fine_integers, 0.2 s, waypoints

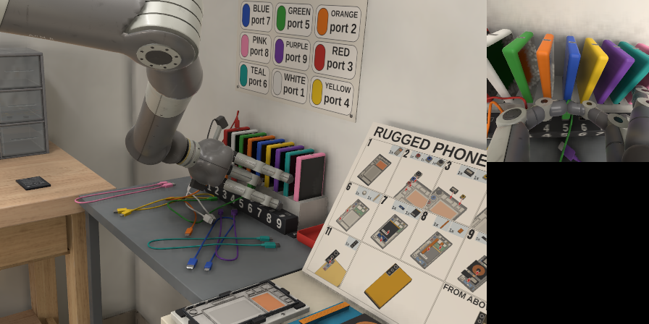R 753 -172 72, 81 -39 -43, -41 -91 6, 0, tips 0 -13 156, 30 116 165, 0 7 157, -30 110 168. Base. Camera -263 -810 473, 80 53 -29, 56 -83 4
75295,-17202,7225,24053,-4662,14912,0,0,-1285,15590,3034,11557,16455,0,687,15659,-3034,10966,16803,0,0,0

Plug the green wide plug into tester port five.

75194,-17177,6508,24121,-4652,14872,0,0,-1278,15669,3034,10746,16954,0,792,15822,-3034,10232,17244,2,0,-1
